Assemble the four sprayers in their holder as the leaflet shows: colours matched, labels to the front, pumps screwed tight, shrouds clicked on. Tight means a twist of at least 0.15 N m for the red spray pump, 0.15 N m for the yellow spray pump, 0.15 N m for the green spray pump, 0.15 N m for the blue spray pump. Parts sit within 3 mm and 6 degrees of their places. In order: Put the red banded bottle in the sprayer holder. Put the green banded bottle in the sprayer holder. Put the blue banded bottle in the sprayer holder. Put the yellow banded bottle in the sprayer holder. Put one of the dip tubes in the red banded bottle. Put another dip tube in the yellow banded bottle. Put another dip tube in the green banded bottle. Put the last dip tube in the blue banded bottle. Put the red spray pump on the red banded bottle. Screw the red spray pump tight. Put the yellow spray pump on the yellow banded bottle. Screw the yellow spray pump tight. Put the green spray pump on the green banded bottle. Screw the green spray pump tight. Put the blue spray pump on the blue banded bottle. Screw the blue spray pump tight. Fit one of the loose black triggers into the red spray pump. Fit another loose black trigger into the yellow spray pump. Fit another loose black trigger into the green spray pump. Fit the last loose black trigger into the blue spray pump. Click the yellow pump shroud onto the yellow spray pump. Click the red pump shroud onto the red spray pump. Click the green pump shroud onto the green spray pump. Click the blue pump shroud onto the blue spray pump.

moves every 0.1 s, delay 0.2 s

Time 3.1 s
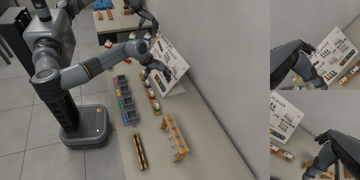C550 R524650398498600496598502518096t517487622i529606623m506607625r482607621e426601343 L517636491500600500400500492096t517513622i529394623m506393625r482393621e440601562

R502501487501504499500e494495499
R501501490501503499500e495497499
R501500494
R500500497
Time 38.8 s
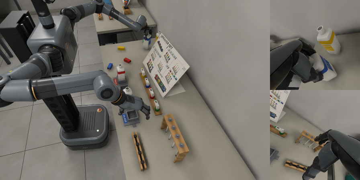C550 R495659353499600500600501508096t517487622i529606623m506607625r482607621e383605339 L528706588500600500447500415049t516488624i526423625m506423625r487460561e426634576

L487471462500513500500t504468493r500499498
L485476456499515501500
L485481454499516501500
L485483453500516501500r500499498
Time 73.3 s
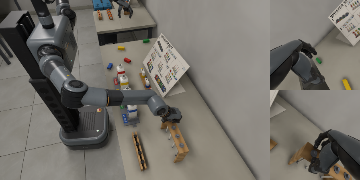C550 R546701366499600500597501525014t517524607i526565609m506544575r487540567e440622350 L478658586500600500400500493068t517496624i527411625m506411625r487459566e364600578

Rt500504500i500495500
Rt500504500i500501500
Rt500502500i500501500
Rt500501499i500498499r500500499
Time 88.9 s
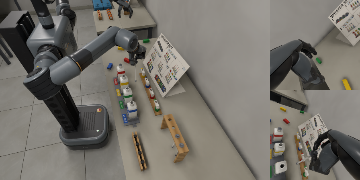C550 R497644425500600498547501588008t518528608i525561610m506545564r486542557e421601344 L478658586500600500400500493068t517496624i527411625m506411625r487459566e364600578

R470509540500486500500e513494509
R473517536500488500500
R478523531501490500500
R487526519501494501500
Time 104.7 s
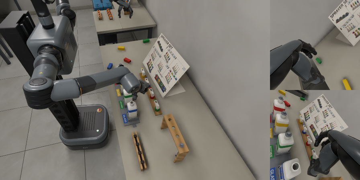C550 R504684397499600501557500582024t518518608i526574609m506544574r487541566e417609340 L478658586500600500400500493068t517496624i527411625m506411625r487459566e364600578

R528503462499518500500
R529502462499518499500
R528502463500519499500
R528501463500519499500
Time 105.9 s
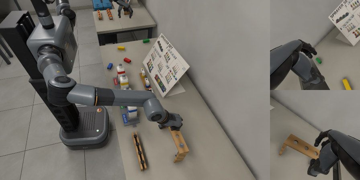C550 R542686347499600501599501510024t518518608i526574609m506544575r487541566e432613346 L478658586500600500400500493068t517496624i527411625m506411625r487459566e364600578

R527508467499517499500
R518514477499512499500
R509518488499506500500
R504512496
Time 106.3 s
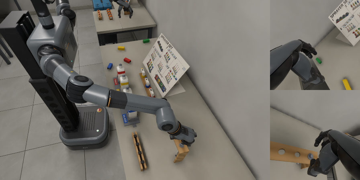C550 R554689331499600502599501484024t518518608i526574609m506544575r487541566e445620354 L478658586500600500400500493068t517496624i527411625m506411625r487459566e364600578

R501504500
hold
hold
R500504499t500503500i500497500e501499502
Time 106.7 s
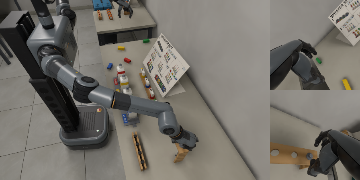C550 R555694329499600501598501481024t518518608i526574609m506544575r487541566e449624357 L478658586500600500400500493068t517496624i527411625m506411625r487459566e364600578

R500509499499500499500t500505500i500495500e501500501 Le500501501
R500513500
R499515500i500495500
R500513500t500502500i500495500
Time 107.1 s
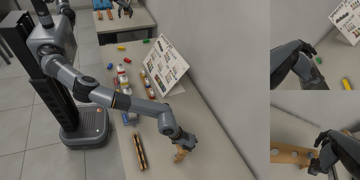C550 R555696329500600500598500481019t518522608i526571609m506544575r487541566e449624358 L478658586500600500400500493068t517496624i527411625m506411625r487459566e364600579

R500510500i500495500
R500505500t500502500i500495500
Rt500503500i500495500
Rt500504500i500495500
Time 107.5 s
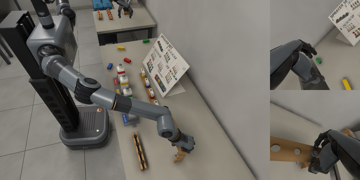C550 R555701329500600500598500481014t518524608i526565609m506544575r487541566e450627358 L478658586500600500400500493068t517496624i527411625m506411625r487459566e364601579

Rt500504500i500495500
Rt499504500i500501500
Rt500499499i500499499
Rt500502498i500497498m500500499
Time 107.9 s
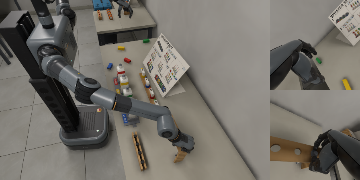C550 R555701329500600500598500481008t518527608i525561609m506544575r487541566e450628358 L478658586500600500400500493068t517496624i527411625m506411625r487459566e364601579

Rt501503498i500494497m500500497r500500497
Rt500505498i499493497
Rm500500497r500500497
R499499500t500505498m500500497r500500497
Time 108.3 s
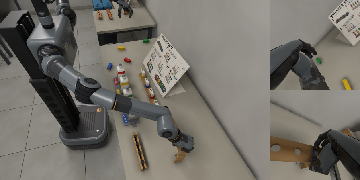C550 R555701329500600500598500481008t518528607i525561609m506544573r487541565e450628358 L478658586500600500400500493068t517496624i527411625m506411625r487459566e364601579

R500493500m500500497
R500485499t501505498m500500497r500500497
R499473500
R499462501m500500497r500500497
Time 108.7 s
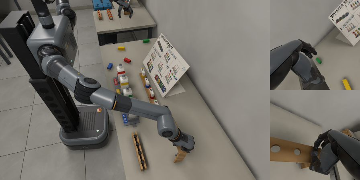C550 R555699329500600500598500481008t517528608i525561609m506544569r487541561e449627358 L478658586500600500400500493068t517496624i527411625m506411625r487459566e364601579

R500453501e494476498
R500448500
R500446500m500500497r500501498
R499446501
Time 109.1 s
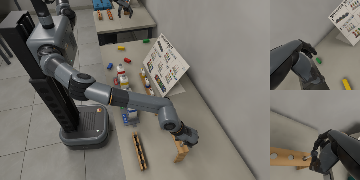C550 R555682329500600500598500481008t517528608i525561609m506544566r487541558e447619356 L478658586500600500400500493068t517496624i527411625m506411625r487459566e364601579

R498445501
R494446502500498500500
R483453507500494500500e482478491
R471461514500490501500
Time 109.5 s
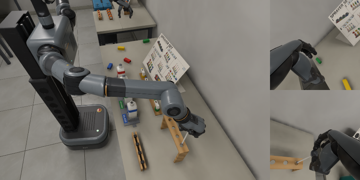C550 R555657330500600500598500482008t517528608i525561609m506544564r487542557e444611356 L478658586500600500400500493068t517496624i527411625m506411625r487459566e364601579

R460475518500485501500
R453489521500482501500
R451499523501481501500
R452505525501481501500
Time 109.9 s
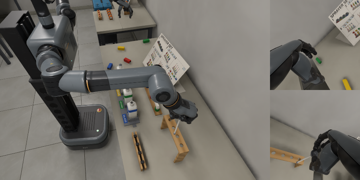C550 R541643336500600499600500500008t517528608i525561609m506544563r487542557e431603349 L478658586500600500400500493068t517496624i527411625m506411625r487459566e364601579

R455508529501481501500
R458508532501481501500
R462507536501481501500
R465508540501481501500
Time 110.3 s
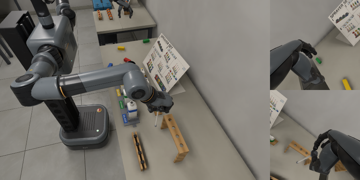C550 R520645348500600499596500528008t517528608i525561609m506544563r487542557e411604340 L478658586500600500400500493068t517496624i527411625m506411625r487459566e364601579

R470508543501480501500
R473508546501480501500
R476508549500481501500
R479508551500482501500
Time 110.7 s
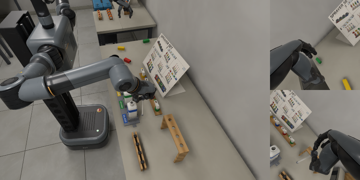C550 R505647366501600499584500555008t517528608i525561609m506544563r487542557e400605338 L478658586500600500400500493068t517496624i527411625m506411625r487459566e364601579

R480511550501482501500
R482514546501483501500
R488517531501488501500
R493519515501494501500
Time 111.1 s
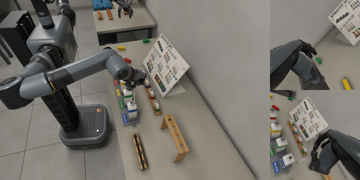C550 R496651387500600499566501575008t517528608i525561609m506544563r487542557e398605338 L478658586500600500400500493068t517496624i527411625m506411625r487459566e364601579

R497513505
hold
hold
hold
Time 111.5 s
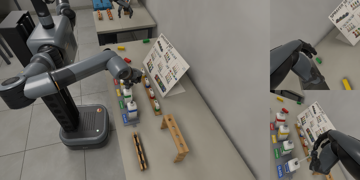C550 R493657394499600500559501581008t517528608i525561609m506544563r487542557e400605338 L478658586500600500400500493068t517496624i527411625m506411625r487459566e364601579

R501500501499500500500
hold
R501503500
R500505500
R500508500
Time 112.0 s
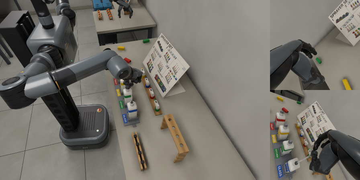C550 R493657394499600499559501581008t517528608i525561609m506544563r487542557e401605338 L478658586500600500400500493068t517496624i527411625m506411625r487459566e364601579

R500511500
R500520500
R500529499
R500534499
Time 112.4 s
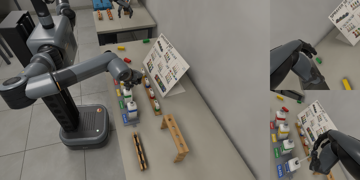C550 R494661394499600499559501581008t517528608i525561609m506544563r487542557e401605338 L478658586500600500400500493068t517496624i527411625m506411625r487459566e364601579

R499536500
R499537500
R500538500
R500536500
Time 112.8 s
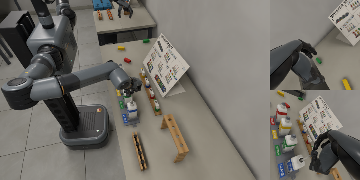C550 R493675394499600499559501581008t517528608i525561609m506544563r487542557e403606338 L478658586500600500400500493068t517496624i527411625m506411625r487459566e364601579

R500533500
R500524500
R500516500
R500510500
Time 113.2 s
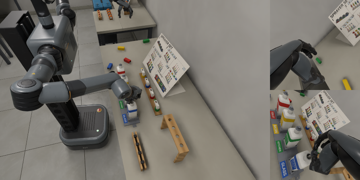C550 R493691394499600499559501581008t517528608i525561609m506544563r487542557e408608338 L478658586500600500400500493068t517496624i527411625m506411625r487459566e364601579

R499507500
R499504500
R500502500
hold
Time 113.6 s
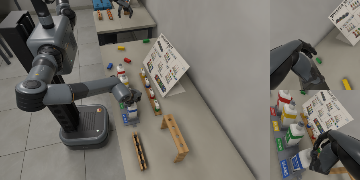C550 R493697394499600499559501581008t517528608i525561609m506544563r487542557e410609338 L478658586500600500400500493068t517496624i527411625m506411625r487459566e364601579

hold
R500500499t501503499i500497499r500501500
R500499499t500500499i500499500r500500501
R500498500t500499500i500501500r500499500
R500496500t500498500i500502500r500499500
R500490500t500497501i500503500
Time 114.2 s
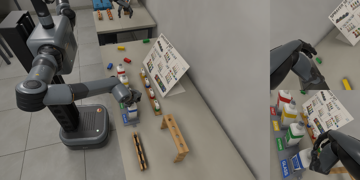C550 R493697394499600499559501581008t518528608i525561609m506544563r487542557e410609338 L478658586500600500400500493068t517496624i527411625m506411625r487459566e364601579

R501482502t500497500i501505500m500500504r500500503
R506474508t500499500m500500506r500499505
R512468514m500500506r500500507
R516469519m500500506r500499506
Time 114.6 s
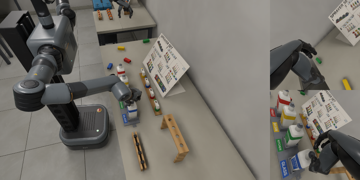C550 R494693394499600499559501581012t517525608i526564609m506544564r487541557e408609338 L478658586500600500400500493068t517496624i527411625m506411625r487459566e364601579

R517475521m500500506r500500505
R513493514
R506508507e512499504
R502509502
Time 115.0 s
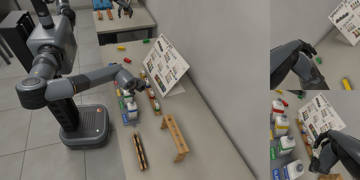C550 R500680402499600499559501581013t517525608i526567609m506544572r487540565e413607339 L478658586500600500400500493068t517496624i527411625m506411625r487459566e364601579

hold
hold
hold
hold
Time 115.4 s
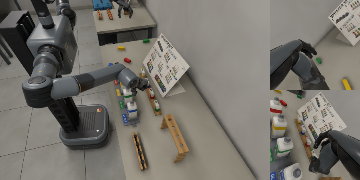C550 R502682403499600499559501581013t517525608i526567609m506544575r487541566e416607340 L478658586500600500400500493068t517496624i527411625m506411625r487459566e364601579

Rt500498503i500504505m500500504
Rt499488512i501516514m500505523
Rt499474515i502530515m500529543
Rt500469512i503530509m500552544
Rt501473503i502523500m500553527
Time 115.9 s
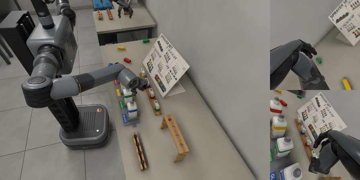C550 R502682403499600499559501581019t517522612i526572616m506543581r487541566e416607340 L478658586500600500400500493068t517496624i527411625m506411625r487459566e364601579

Rm500539508
Rm500519500
hold
hold
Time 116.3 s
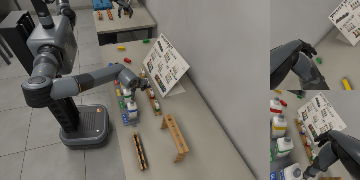C550 R502682403499600499559501581096t517490623i529605624m506599625r487541566e416607340 L478658586500600500400500493068t517496624i527411625m506411625r487459566e364601579

hold
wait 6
R502497502500494499500t500509502i499492502m500497500
R504495505500487498500t500514502i499487502m500492500
R507500509500481498500t499517501i498484501m500488500
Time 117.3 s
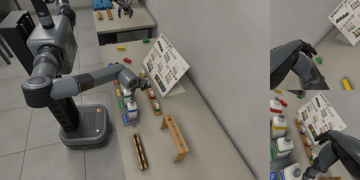C550 R502682403499600499559501581096t517487622i529606623m506607625r487541566e416607340 L478658586500600500400500493068t517496624i527411625m506411625r487459566e364601579

R509507511500475498500t499512500i499488500m500488500
R511511513500471497500t500510500i499490500m500488500
R511513513500470496500t500512500i499488500m500488500
R511514513499470496500i499489500m500488500e532510516
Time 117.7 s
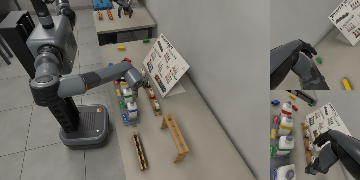C550 R504682407503600499534500594072t517504624i527590625m506596625r487541566e424608343 L478658586500600500400500493068t517496624i527411625m506411625r487459566e364601579

R510513513498470496500i500496500m500488500e531510518
R510513513498470496500t500503500i500496500m500495500e529512519
R510514513498470496500t500502500i500498500m500495500e529514521
R511514513497470495500i500496500m500499500e529513524
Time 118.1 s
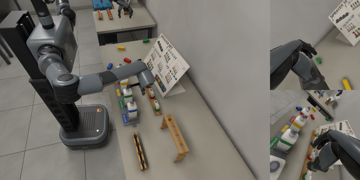C550 R509688413509600501488500599048t517515624i526578625m506581625r487541566e438613350 L478658586500600500400500493068t517496624i527411625m506411625r487459566e364601579

R511514513496470495500i500499500m500498500
R511513513496470495500t500502500i500499500m500498500
R511513513496471495500t500501500i500501500m500499500
R510514513495471495500e521508530
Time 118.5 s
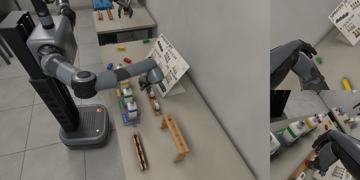C550 R514695418515599503445506583043t517517624i526575625m506577625r487541566e450619360 L478658586500600500400500493068t517496624i527411625m506411625r487459566e364601579

R510514513495471495500
R511513513495471494500
R511514513494471494500
R511514513493471494500
